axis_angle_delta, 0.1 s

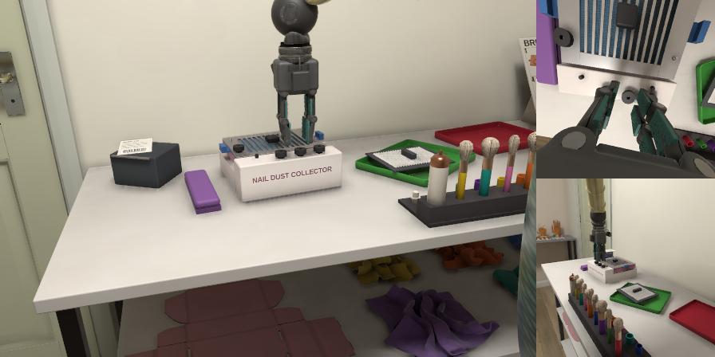R 700 13 130, 0 0 -100, -36 -93 0, 32. Base. Camera -50 513 387, 81 -46 -37, -51 -86 -4

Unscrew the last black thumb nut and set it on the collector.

position: 1.8 1.6 0.7; rotation: 0.00 0.00 -1.00 20.5; gripper: 4.2
base: 0.0 0.0 0.0
